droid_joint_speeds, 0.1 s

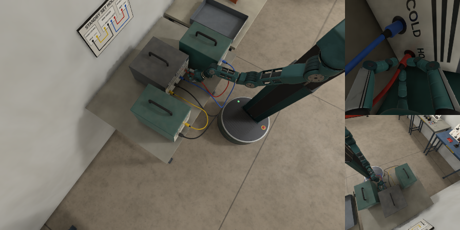R joints 61 33 57 19 -60 47, 380 -570 863, 11 -81 -57, -64 -50 59, 25, tips 0 -21 151, 17 10 151, -19 11 151. Torso joints 704. Base. Camera 909 -59 2102, -16 -24 -96, -79 61 -3

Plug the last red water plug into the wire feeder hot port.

[-0.02, -0.09, -0.06, -0.04, 0.23, -0.12, 0.86, 0.000, 0.000, 0.000, 0.000, 0.000, 0.000, 0.000, 0.000, 0.000, 0.000, 0.000, 0.000, 0.00]
